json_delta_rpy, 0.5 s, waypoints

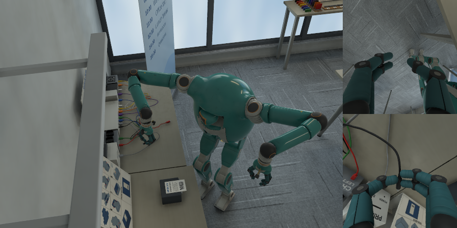R 406 -302 862, 12 -1 -99, -5 100 -2, 3, tips 0 -12 129, 12 8 130, -12 8 131. L 361 405 985, 1 -5 -100, 1 -100 5, 30, tips 0 24 145, 12 -23 146, -12 -23 146. Base. Camera 1308 632 2312, -57 -45 -69, -59 81 -5

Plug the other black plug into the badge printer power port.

{"right": {"position": {"x": 29.0, "y": 2.5, "z": -10.0}, "rotation": {"roll": 1.2, "pitch": -0.1, "yaw": -8.6}, "grip": 0.00, "thumb": {"thumb_x": 0.0, "thumb_y": 6.0, "thumb_z": -3.6}, "index": {"index_x": 0.0, "index_y": -3.2, "index_z": -1.8}, "middle": {"middle_x": 0.0, "middle_y": -5.9, "middle_z": -3.1}}, "left": {"position": {"x": 0.1, "y": 0.0, "z": 0.9}, "rotation": {"roll": -0.4, "pitch": -0.2, "yaw": 0.0}, "thumb": {"thumb_x": 0.0, "thumb_y": -0.2, "thumb_z": 0.0}, "index": {"index_x": 0.0, "index_y": -0.1, "index_z": -0.1}, "middle": {"middle_x": 0.0, "middle_y": -0.7, "middle_z": -0.1}}, "base": {"forward": -0.1, "left": -0.2, "turn_left": 0.0}}
